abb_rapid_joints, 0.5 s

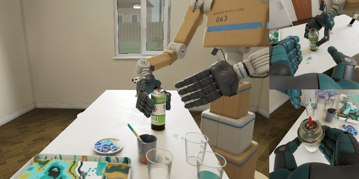R joints 30 7 51 64 -60 9, 647 -54 105, 35 74 -57, 90 -43 0, 58, tips 0 -52 180, 43 32 184, 14 32 184, -14 32 184, -43 32 184. L joints 19 12 78 70 -71 16, 589 78 191, 33 -82 -47, -93 -37 0, 100, tips 0 65 180, 43 -61 184, 14 -61 184, -14 -61 184, -43 -61 184. Torso joints 643. Camera 1227 492 365, -62 -75 -22, -77 64 -1
T_ROB_R: MoveAbsJ [29.9,7.0,51.4,63.9,-60.4,8.6], vmax, fine, tool0;
T_ROB_R: g_MoveTo 58.4;
T_ROB_R: Set_thumb [0.0,-52.3,179.9];
T_ROB_R: Set_index [42.7,31.8,183.6];
T_ROB_R: Set_middle [14.2,31.8,183.6];
T_ROB_R: Set_ring [-14.2,31.9,183.6];
T_ROB_R: Set_little [-42.7,31.8,183.6];
T_ROB_L: MoveAbsJ [18.5,11.8,77.6,70.5,-71.0,16.4], vmax, fine, tool0;
T_ROB_L: g_MoveTo 100.1;
T_ROB_L: Set_thumb [0.0,64.8,180.4];
T_ROB_L: Set_index [42.7,-61.2,183.7];
T_ROB_L: Set_middle [14.2,-61.2,183.7];
T_ROB_L: Set_ring [-14.2,-61.2,183.7];
T_ROB_L: Set_little [-42.7,-61.2,183.7];
Set_torso [643.5];

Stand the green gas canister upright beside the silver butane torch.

T_ROB_R: MoveAbsJ [25.6,9.3,63.3,61.7,-63.5,17.2], vmax, fine, tool0;
T_ROB_R: g_MoveTo 43.6;
T_ROB_R: Set_thumb [0.0,-24.5,175.2];
T_ROB_R: Set_index [42.7,19.1,180.5];
T_ROB_R: Set_middle [14.2,19.1,180.5];
T_ROB_R: Set_ring [-14.2,19.2,180.5];
T_ROB_R: Set_little [-42.7,19.0,180.5];
T_ROB_L: MoveAbsJ [18.5,11.8,77.8,70.5,-71.0,16.5], vmax, fine, tool0;
T_ROB_L: g_MoveTo 99.9;
T_ROB_L: Set_thumb [0.0,64.1,180.5];
T_ROB_L: Set_index [42.7,-61.5,183.7];
T_ROB_L: Set_middle [14.2,-62.3,183.8];
T_ROB_L: Set_ring [-14.2,-61.5,183.7];
T_ROB_L: Set_little [-42.7,-61.5,183.7];
